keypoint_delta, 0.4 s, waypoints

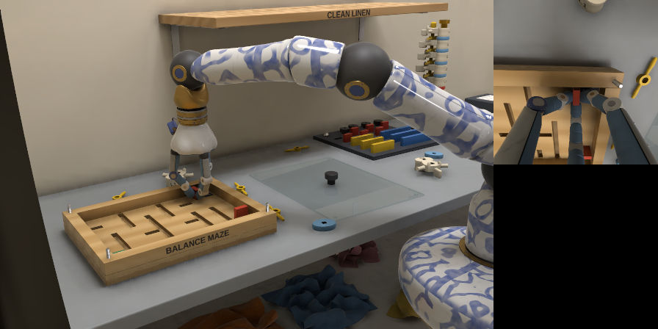R -115 394 1025, -1 100 5, 100 0 8, 7, tips 0 -12 147, 10 8 147, -9 5 146. Base. Camera 433, -1 32 95, 100 3 0

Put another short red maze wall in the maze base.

R500500500486499499513499501t500493500i506503500m493504500 B500500500
